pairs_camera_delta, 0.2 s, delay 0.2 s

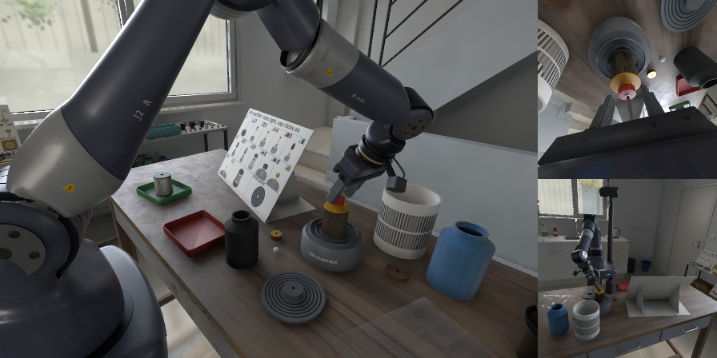R 164 35 610, -29 65 70, -83 20 -52, 48. Base. Camera 438, 3 -92 -40

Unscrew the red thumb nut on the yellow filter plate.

position x=-5 y=+5 z=+9 rotation rx=+0.1 ry=+0.0 rz=+0.0 | base forward=+0 left=+0 turn_left=+0.0
